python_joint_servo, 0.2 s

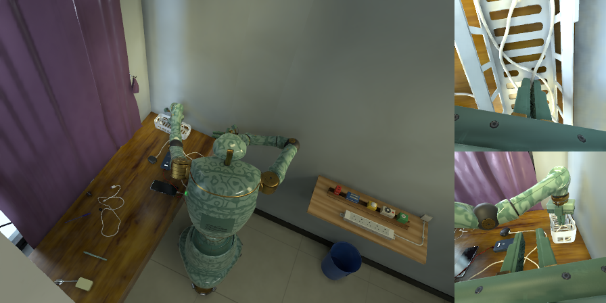R joints 105 30 -108 113 -68 -8 -23, 473 100 488, 15 97 -18, 99 -15 2, 19. L joints 65 15 0 51 50 -126 86, 647 388 282, 5 6 -100, 79 -61 0, 3. Torso joints 235. Base. Camera -886 57 2120, 61 -3 -80, 11 -99 12
right.servo_j([1.832, 0.521, -1.889, 1.979, -1.190, -0.132, -0.407])
right.gripper.move(0.019)
left.servo_j([1.140, 0.260, 0.000, 0.882, 0.880, -2.194, 1.501])
left.gripper.move(0.003)
torso.move(0.235)
base.move(0.000, 0.000, 0.000)

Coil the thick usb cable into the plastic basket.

right.servo_j([1.830, 0.522, -1.887, 1.979, -1.192, -0.130, -0.407])
left.servo_j([1.143, 0.262, 0.004, 0.870, 0.885, -2.187, 1.495])
left.gripper.move(0.004)
